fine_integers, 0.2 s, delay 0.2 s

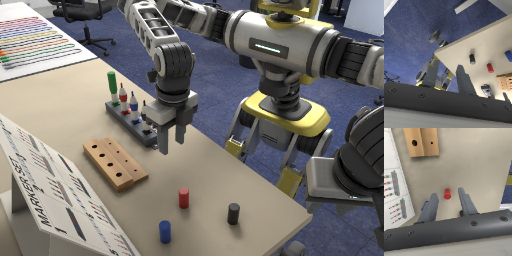R 453 -27 157, -1 -8 -100, -100 1 1, 42. L 453 322 210, -31 -22 -93, 58 -82 0, 35. Base. Camera 854 387 601, -62 -54 -57, -66 75 1
45289,-2695,15719,21712,-21816,683,4161,45280,32220,20981,28334,8966,-5581,3550,0,0,0

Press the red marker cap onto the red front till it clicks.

46974,1744,9395,21987,-22283,114,4161,45265,32210,20996,28325,8965,-5593,3550,11,-8,-3
